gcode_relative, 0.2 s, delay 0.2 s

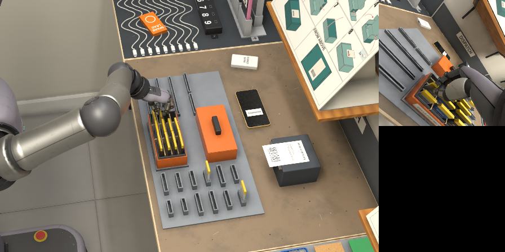R 502 101 88, 5 -3 -100, 100 -2 5, 2, tips 13 32 105, 20 47 105, 5 47 105, -9 34 48. Base. Camera 309 -1100 1433, 15 64 -76, 98 -20 3

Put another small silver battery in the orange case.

G91 G1 X0.1 Y0.1 Z-0.6 A0.0 B0.0 C0.0 S0.0
